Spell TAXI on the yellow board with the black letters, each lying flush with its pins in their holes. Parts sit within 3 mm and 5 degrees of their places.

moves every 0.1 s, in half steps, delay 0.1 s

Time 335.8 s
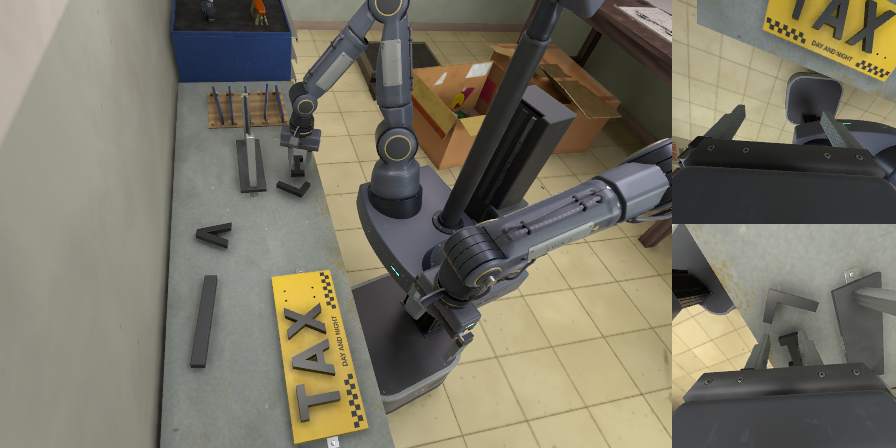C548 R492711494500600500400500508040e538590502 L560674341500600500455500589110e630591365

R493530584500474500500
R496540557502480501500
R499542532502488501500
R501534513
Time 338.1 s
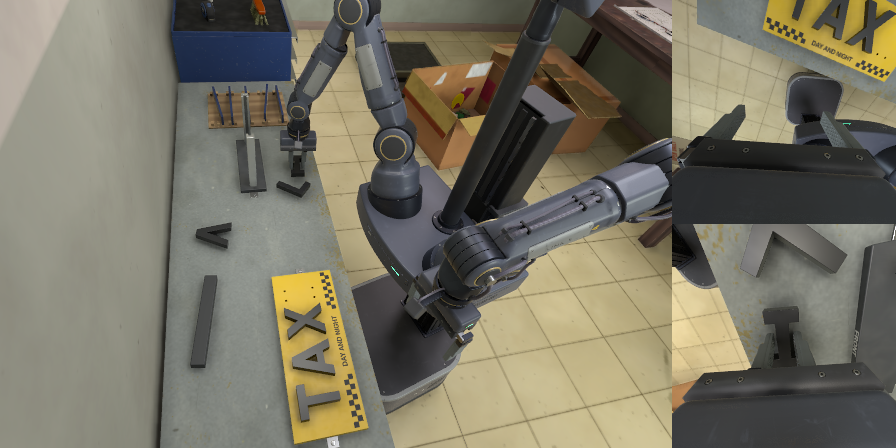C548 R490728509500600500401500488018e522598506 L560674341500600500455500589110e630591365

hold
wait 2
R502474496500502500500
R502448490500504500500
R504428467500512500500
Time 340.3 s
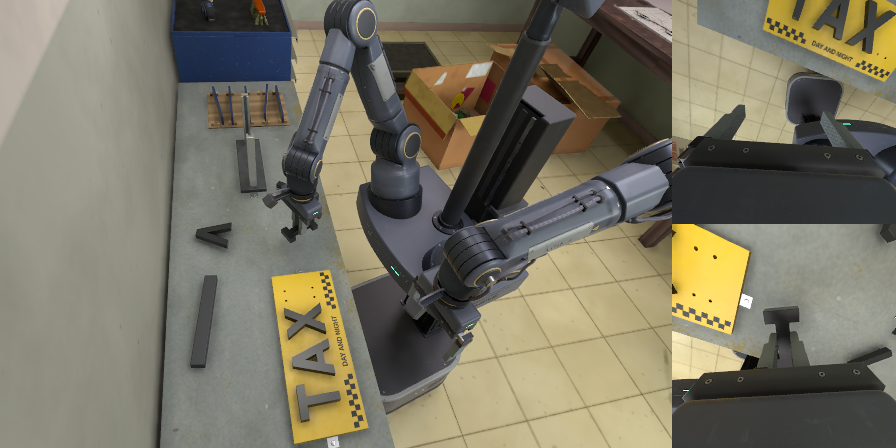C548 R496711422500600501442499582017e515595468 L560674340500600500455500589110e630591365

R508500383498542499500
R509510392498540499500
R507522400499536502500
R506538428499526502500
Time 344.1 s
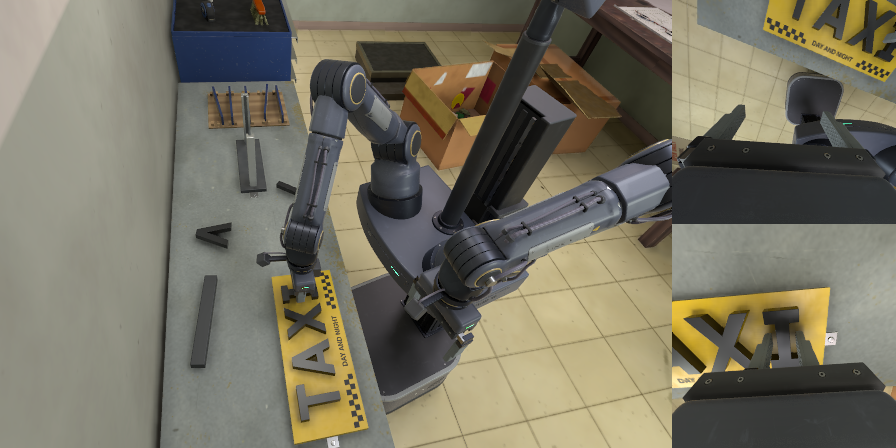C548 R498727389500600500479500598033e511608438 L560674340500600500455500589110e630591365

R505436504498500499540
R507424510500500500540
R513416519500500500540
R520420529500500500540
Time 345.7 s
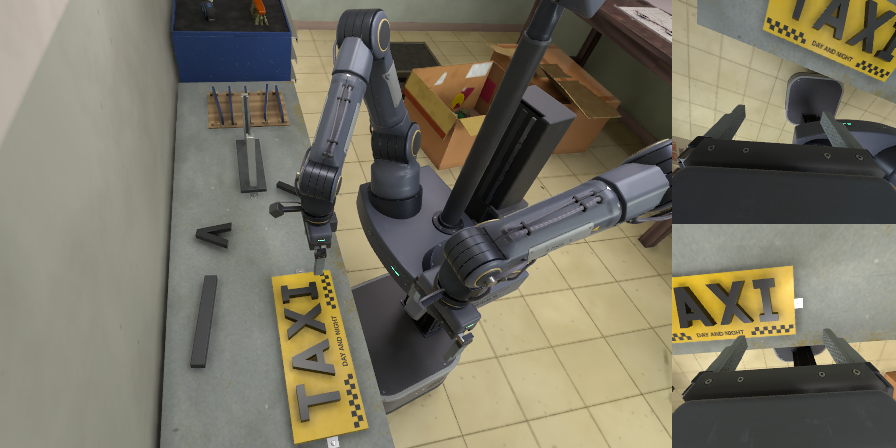C548 R505697399501600500479500598110e522593460 L560674340500600500455500589110e630591365

hold
hold
hold
hold
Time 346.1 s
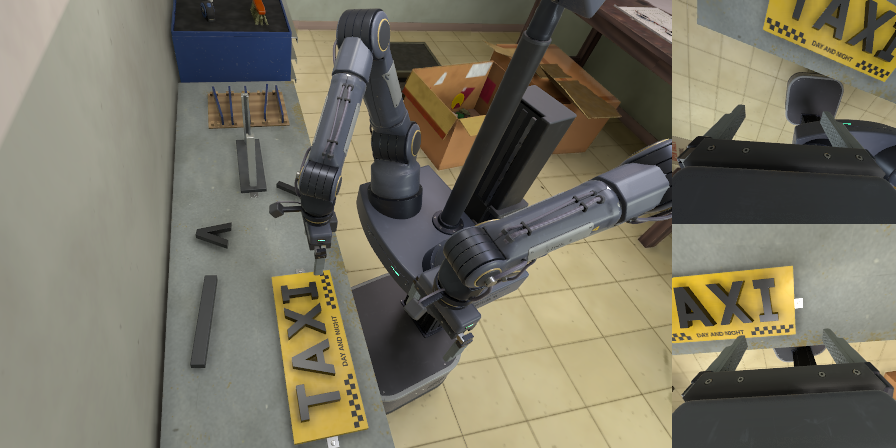C548 R505698399501600500479500598110e522593460 L560674340500600500455500589110e630591365

done
